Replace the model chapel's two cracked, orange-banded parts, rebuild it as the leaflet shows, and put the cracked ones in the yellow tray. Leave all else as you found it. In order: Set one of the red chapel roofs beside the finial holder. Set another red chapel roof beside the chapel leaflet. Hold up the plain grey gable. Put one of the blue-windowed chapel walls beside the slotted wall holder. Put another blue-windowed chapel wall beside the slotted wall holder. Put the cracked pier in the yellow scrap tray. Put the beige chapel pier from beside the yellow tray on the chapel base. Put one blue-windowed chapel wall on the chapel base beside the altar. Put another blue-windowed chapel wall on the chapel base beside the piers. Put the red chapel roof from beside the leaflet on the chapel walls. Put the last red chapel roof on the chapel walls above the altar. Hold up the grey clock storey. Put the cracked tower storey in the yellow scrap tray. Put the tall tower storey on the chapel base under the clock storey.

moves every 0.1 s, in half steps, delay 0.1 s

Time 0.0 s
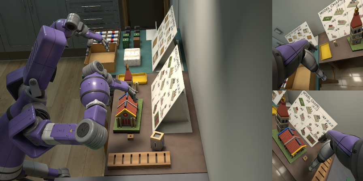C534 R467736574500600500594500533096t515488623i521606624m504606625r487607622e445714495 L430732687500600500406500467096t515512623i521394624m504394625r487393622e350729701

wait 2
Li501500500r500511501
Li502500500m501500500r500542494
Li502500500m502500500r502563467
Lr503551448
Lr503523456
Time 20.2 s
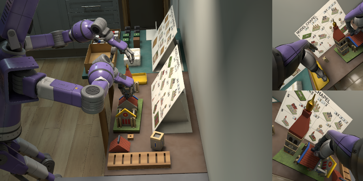C534 R472757615500600500600500492002t515536624i523553626m508553625r490535564e442708541 L463739671500600500402500518096t515512623i523394624m506394625r490460566e375718703

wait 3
R500490500
R500478500
R500462500
R500452500
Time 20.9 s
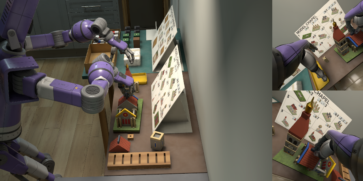C534 R472755615500600499600500492002t515536624i523553626m508553625r490534565e443708541 L463739671500600500402500518096t515512623i523394624m506394625r490460566e375718703

R500436500
R498426499
R494412492
R490408480
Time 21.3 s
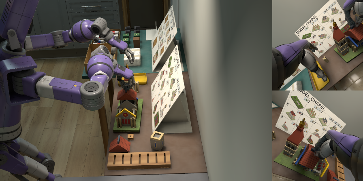C534 R472743615500600500600500492002t515536624i524553626m509553625r490534565e443703541 L463739671500600500402500518096t515512623i523394624m506394625r490460566e375718703

R490418457
R496440440
R514462423500502500500
R533478414e462488427
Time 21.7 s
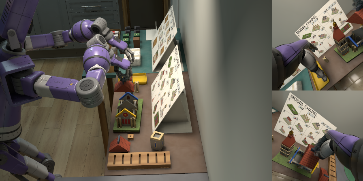C534 R470728607500600500600500492002t515536624i524553626m509553625r490534565e441697535 L463739671500600500402500518096t515512623i523394624m506394625r490460566e375718703

R557496413e460498429
R571510420e465504445
R582522425e471506457
R586524433
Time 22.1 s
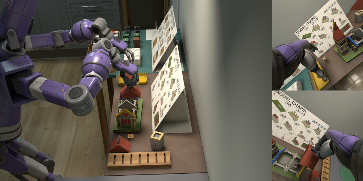C534 R482727588500600500600500492002t515536624i524553626m509553625r490534565e432696520 L463740671500600500402500518096t515512623i523394624m506394625r490460566e375718703

R591530438
R591534445501502498500
R594540448
R595546452
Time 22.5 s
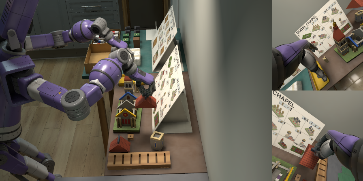C534 R498732577499600500600501491002t515536624i524553626m509553625r490534565e431697518 L463739671500600500402500518096t515512623i523394624m506394625r490460566e375718703

R593552458
R587556462
R586564466
R580572471
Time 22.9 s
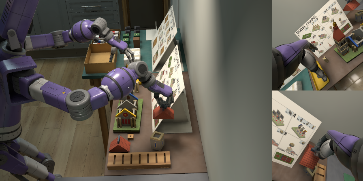C534 R517742567499600500600501491002t515536624i524553626m509553625r490534565e434700522 L463739671500600500402500518096t515512623i523394624m506394625r490460566e375718703

R570580478498502499500
R558586483
R541586490
R525580495
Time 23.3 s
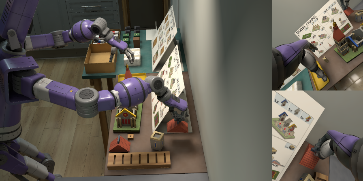C534 R533760561499600499599501490002t515536624i524553626m509553625r490534565e440708535 L463739671500600500402500518096t515512623i523394624m506394625r490460566e375718703

R510568501
R503558503501500498500
R501540503
R499526502
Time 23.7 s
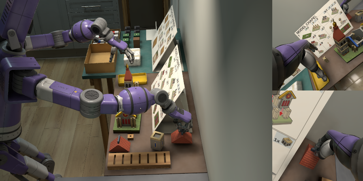C534 R535774561500600499600500490002t515536624i524553626m509553625r490534565e441713539 L463739671500600500402500518096t515512623i523394624m506394625r490460566e375718703

R499510502
hold
hold
R500504500t502520492i497489495m498491495r500499501 L498498499501504498500t500497501i501506501m500503500
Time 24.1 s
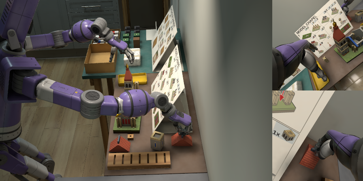C534 R535776561500600499600500490002t515536624i524553626m509553625r490534565e441714540 L463739671500600500402500518096t515512623i523394624m506394625r490460566e375718703

Rt501507498i499496499m499497499 L495498496503508497500t500492501i501511501m500508500
Rt500499500i500501500m500501500r500500499 L488496490504514495500t500488501i500514501m500512500
R501500498t500499500i500501500m500502500r500501499 L483494482506518494500t500488500i500512500m500512500
R501496498t500499500i500502500m500502500 L475490471507522490500t500489500i500511500m500512500
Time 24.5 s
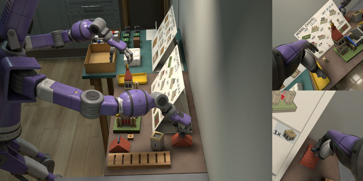C534 R535776561500600500600500490004t516534624i523553626m509554625r490534566e441714540 L462739671502600502403502523086t515504624i524406626m506402625r490460566e374718704

R500492500t500499500i500503500m500503500 L468488461508528488500t500488500i500511500m500512500
R500482500t500495500i500507500m500507500r500501500 L463488451511532487500t500486500i500512500m500512500
R500474500t499490500i500512500m499512500r500503501 L461488444511534487500t500488500i500512500m500512500
R500464500t499492500r500504501 L462492436511536485500t500489500i500511500m500512500
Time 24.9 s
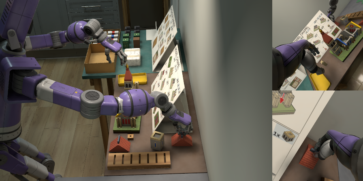C534 R535774561500600499599500490014t516530624i523559626m509560625r490535565e441712539 L455736662513599508411509544051t515487624i524422626m506419625r490460566e370721706

R497456501t500497500m498505501r500504501 L467494433511536485500t500491500i500506500m500511500
R488448498500498500500t500502500 L472498430511536487500t500492500i500504500m500505500
R472442495500494500500t500502500m499500500 L476502430511536487500t500497500m500503500e507502492
R447444490500492500500r500501500 L481508427511536485500t500501500i500502500
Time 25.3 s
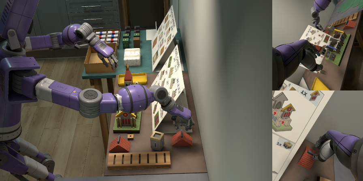C534 R534766561500600499600500491027t515525624i523567626m507567626r490539566e440709536 L449735650525596511424513564032t515477624i524431626m506430625r490460566e370722706

R426446489502490501500 L485510426511536485500t500496499i500504499m500504499r500500499
R410454486502490501500 L492516426511536485500t500498500i500500499m500501500
R404458487502490501500 L499520429511536485500i500499500
R398464485499490502500 L505524430511536485500
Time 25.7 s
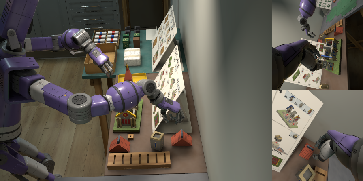C534 R521755559501600500600499497026t515526624i523567626m506567625r490540566e432704520 L447737635538592511444514582026t515474624i524434625m506433625r490459566e373724702

R396468484499490502500 L509528432511536485500r500500501
R394470484501490503500 L516532436511536485500
R394472484501490503500 L520532441511536485500
R394474484501490504500 L526536445511536485500
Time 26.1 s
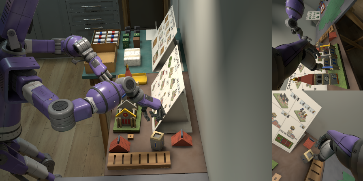C534 R497747555502600500600498504026t515526624i523567626m506567625r490540566e414697502 L450743619551586506472510595028t515474624i524432625m506432625r490460566e378727694

R395474486501490504500 L528536450511534485500
R406478487501490503500e426484462 L527534460511532487500
R414480488501490503500 L527532469511530487500
R426484489501492503500 L523530480508524488500
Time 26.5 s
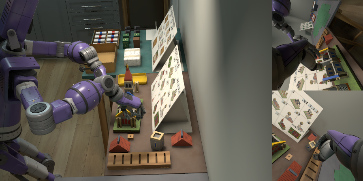C534 R476742552501600500599499511026t515526624i523567626m506567625r490540566e398693493 L456750609560580499497504600028t515474624i524432625m506432625r490459566e382727688

R440488492499494502500 L520526490505518491500
R458490493500494500500 L520524496
R470494497499494502500 L520522498501504498500
R484498497501496503500 L513516498
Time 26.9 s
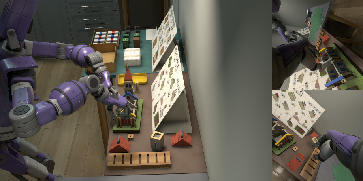C534 R466740550501600500599499515026t515526624i523567626m506567625r490540566e390691491 L460755607564576495507500600028t515474624i524432625m506432625r490459566e383728685

hold
R500500500
hold
Lt500497500i500503500m500503500
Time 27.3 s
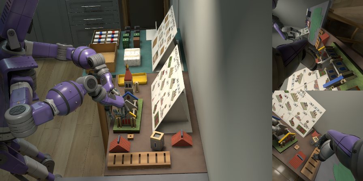C534 R464739550500600500599500517026t515526624i523567626m506567625r490540566e388691490 L462757606564576495508500600028t515474624i524432625m506432625r490459566e384728684

L508508500502498501500t500495500i500505500m500505500
L518518502502496501500t500495500i500505500
L525528500t500495500i500505500m500505500
L527532500t500496500i500505500m501505500
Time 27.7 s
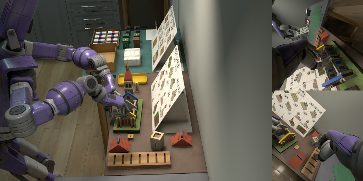C534 R464739550500600500599500517026t515526624i523567626m506567625r490540566e388691490 L464759607564577497506499600018t515470624i524437625m506437625r490459566e384729683

L527532500t500496500i500505500m501505500
L523528499t500496500i500506500m500505500
L515520498t500495500i500506500m500505500
L509512499t500495500i500506500m500505500
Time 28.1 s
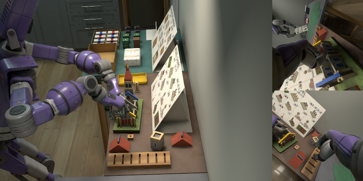C534 R464739550500600500599500517026t515526624i523567626m506567625r490540566e388691490 L470766607564577497506499600006t515464625i524444626m506444626r490459566e386731678

L504506499t499500500i500503500m500506500
Lt500493497i499504498m500503498r500500499
L502502501t502482493i498508496m499506496r500500497
Lt504471488i497511495m499510494
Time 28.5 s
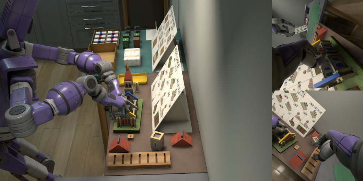C534 R464739550500600500599500517026t515526624i523567626m506567625r490540566e388691490 L470767606564577497506499600003t515464625i524446626m507446625r490459566e386731677

Lt504471487i497513494m499512493r500500497
Lr500500497
Li496514494r500504500
Lr500504500
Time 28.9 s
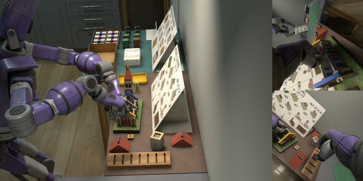C534 R464739550500600500599500517026t515526624i523567626m506567625r490540566e388691490 L470767606564577497506499600001t515462624i525446625m509446625r490460562e386731677

Lm497513493r500503501
Lr500503502
hold
Lr500502502
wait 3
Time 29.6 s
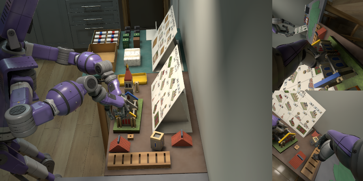C534 R464739550500600500599500517026t515526624i523567626m506567625r490540566e388691490 L470767606564577497506499600001t515462624i523446625m509446625r491466565e386731677

hold
L500490500
R499500502 L500476500
R501500511500502500500 L502458501
R500502525500504500500 L500448500
R499506544500506500500 L500432500e513462511
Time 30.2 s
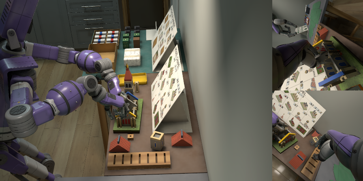C534 R464739551500600500599500516026t515526624i523567626m506567625r490540566e389691490 L470762606564577497506499600001t516462624i523446625m509446625r491466565e387729678

R498508558500506500500 L501420503e515454511
R499510577500508500500 L508408507e517448505
R500514592500508500500 L517400512e517444499
R500518607500508500500 L529402522e519430500
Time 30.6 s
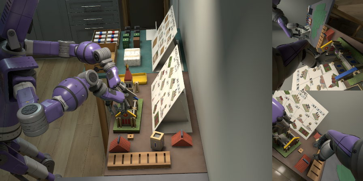C534 R463741565500600500599500511026t515526624i523567626m506567625r490540566e405694497 L471744607564577497506499600001t516462624i523446625m509446625r491466565e390717680

R501518611500510500500 L538410533e518414503
R499520615500510500500 L543414543e514406502
R499522615500510500500 L546418552e507408498
R498528615500510500500 L544422560e504414495
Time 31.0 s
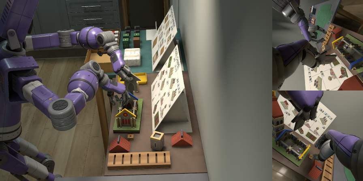C534 R464744585500600500600500505026t515526624i523567626m506567625r490540566e423700509 L478727613564577497506499600001t516462624i523446625m509446625r491466565e393704680

R499534611498510499500 L538426564e500422492
R498542600498510499500 L530428572e495430494
R500546586501510498500 L520428576500498500500e493434496
R498554558501508498500 L506438573e490452505
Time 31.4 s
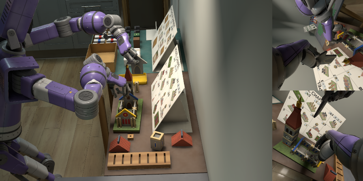C534 R463751608500600500600500497026t515526624i523567626m506567625r490540566e439707533 L486712626564577496506499600001t516462624i523446625m509446625r491466565e393687679

R500554534503506499500 L496446566
R498548512 L488456557
R499536504500500500500 L484468543
R500520500 L483476533
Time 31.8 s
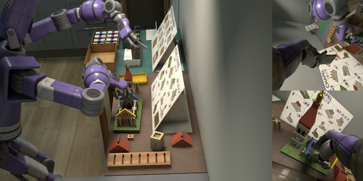C534 R463763616500600500600500493026t515526624i523567626m506567625r490540566e442713542 L485699642564577497505500600001t516462624i523446625m509446625r491466565e390679682

L485484522
L492492512
hold
hold
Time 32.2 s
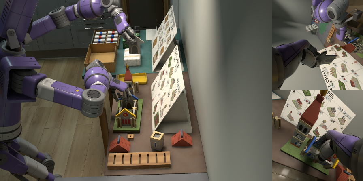C534 R463764616500600500600500493026t515526624i523567626m506567625r490540566e441714542 L483697646564577497505500600001t516462624i523446625m509446625r491466565e388679685

hold
hold
R499512497t500503500i500496500m500498500
R499526497t500505500i500494500m500495500
R499536497i500494499
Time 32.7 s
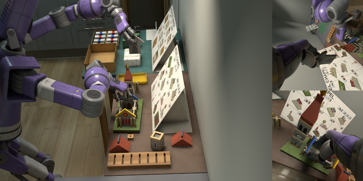C534 R463766616500600500600500493023t515527624i523565626m506566625r490540566e441715542 L483697645564577497505500600001t516462624i523446625m509446625r491466565e388679685

R501536498t500504500i500493499m500495500
R500530500t500504500i500494500m500495500
R500520500t500504500m500495500
R500512500t500504500i500495500m500495500
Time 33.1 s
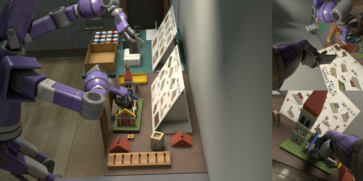C534 R463773616500600500600500493010t515533624i523557626m506560625r490540566e440717542 L483697645564577497505500600001t516462624i523446625m509446625r491466565e388679685

R500506500t500504500i500494500m500495500
Rt500504500m500495500
Rt500499500i500500499m500495500
Rt501507498i499495498m500498499
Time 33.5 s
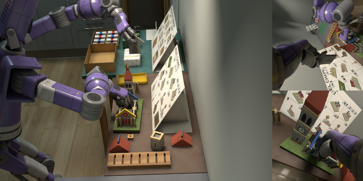C534 R463774616500600500600500493004t515535625i524553626m507554626r490540566e440718542 L483697645564577497505499600001t516462624i523446625m509446625r491466565e388679685

Rt502519493i498491496m499494496r500500497
Rt503529488i497486495m499491494
Rt503529487i496486494m499489493r500500497
Ri496485493m499488493r500500497
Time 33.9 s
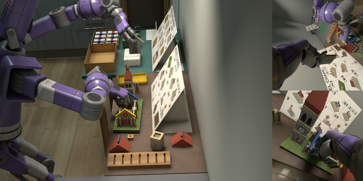C534 R463774616500600500600500493002t515537624i524553626m506553625r490540564e440718542 L483697645564577497505500600001t516462624i523446625m509446625r491466565e388679685

Rr500496500
hold
Ri494489496
Rr500498502
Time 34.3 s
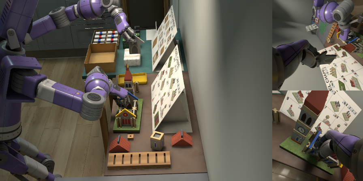C534 R463774616500600500600500493001t516537624i527552625m507553624r490537563e440718542 L483697645564577497505499600001t516462624i523446625m509446625r491466565e388679685

Rr500498502
Rt503527488r500498502
hold
hold
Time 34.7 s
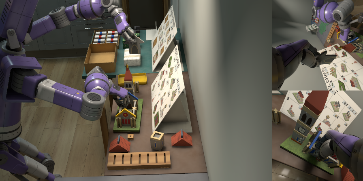C534 R463774616500600500600500493001t515537624i524553626m507553625r490534566e440718542 L483697645564577497505500600001t516462624i523446625m509446625r491466565e388679685

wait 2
R501490498
R501476498
R500458500
R498444499
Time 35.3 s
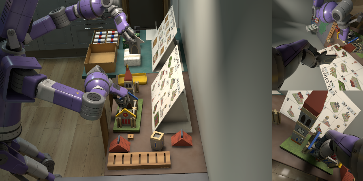C534 R463772616500600500600500493001t515537624i524553626m507553625r490534566e441717542 L483697645564577497505500600001t516462624i523446625m509446625r491466565e388679685

R500430500
R501424498
R504426489
R507430471500498500500
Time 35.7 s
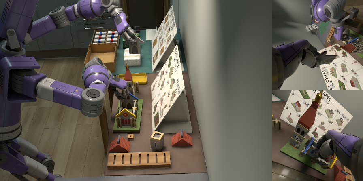C534 R463758615500600500600500493001t515537624i524553626m507553625r490534566e442711541 L483697645564577497505500600001t516462624i523446625m509446625r491466565e388679685

R515432446
R519436426
R524448411500498500500
R527458401
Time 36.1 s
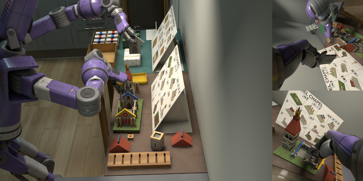C534 R466745606500600500600500494001t515537624i524553626m507553625r490534566e439705532 L483697645564577497505500600001t516462624i523446625m509446625r491466565e388679685

R528472398
R529482394
R530496392499498497500
R527508393
